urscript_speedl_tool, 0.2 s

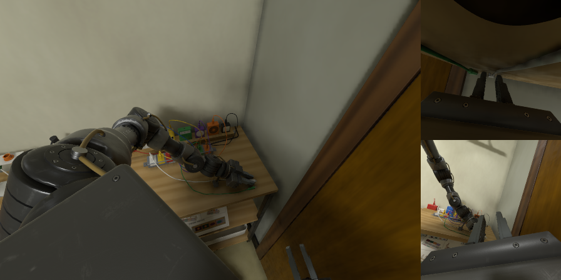R 229 562 131, -24 -38 90, 88 -48 3, 25. L 179 715 445, 86 50 0, 1 0 100, 21. Base. Head 43 46. Camera 730, 0 72 69, 100 0 0

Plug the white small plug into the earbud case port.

speedl(in_tool([0.000, 0.000, 0.000, 0.00, 0.00, 0.00]), a=5) # right
rq_move(197) # right
speedl(in_tool([0.000, 0.000, 0.000, 0.00, 0.00, 0.00]), a=5) # left
rq_move(255) # left
set_base([0.000, 0.000, 0.00])
set_head([0.00, 0.00])
